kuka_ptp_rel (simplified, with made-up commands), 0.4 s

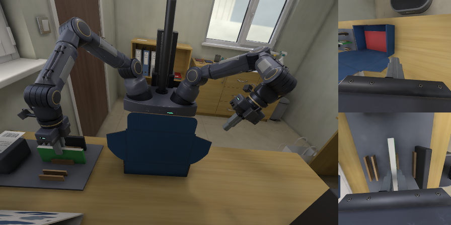R joints 23 45 14 72 -33 63 -89, 560 -366 79, 0 0 -100, -100 0 0, 11. L joints 43 43 61 74 -29 83 10, 522 244 225, -4 -47 -88, 7 88 -47, 0. Torso joints 484. Base. Camera 999 -25 560, -85 8 -53, 2 99 12

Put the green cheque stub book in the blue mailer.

R: PTP_REL {A1 -1.35, A2 -3.94, A3 0.96, A4 -2.18, A5 1.58, A6 6.19, A7 -1.13}
R: GRIP(0.0)
